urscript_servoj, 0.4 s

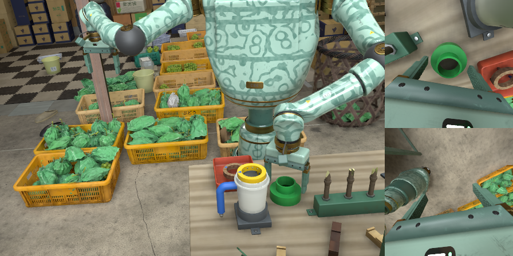R joints 79 15 89 119 56 125 3, 155 -580 276, 0 0 -100, 0 -100 0, 110. L joints 67 27 -99 84 91 -80 70, 442 137 49, 0 0 -100, -28 -96 0, 96. Torso joints 427. Base. Camera 1340 195 706, -83 -31 -46, -30 95 -8
servoj([1.3859, 0.2659, 1.5536, 2.0708, 0.9730, 2.1864, 0.0541]) # right
rq_move(0) # right
servoj([1.1759, 0.4793, -1.7263, 1.4747, 1.5815, -1.4028, 1.2219]) # left
rq_move(33) # left
set_torso([0.427])
set_base([0.000, 0.000, 0.0000])

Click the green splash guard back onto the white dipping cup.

servoj([1.1770, 0.4779, -1.7251, 1.4720, 1.5848, -1.4049, 1.2209]) # left
rq_move(203) # left
set_base([0.000, 0.000, 0.0001])
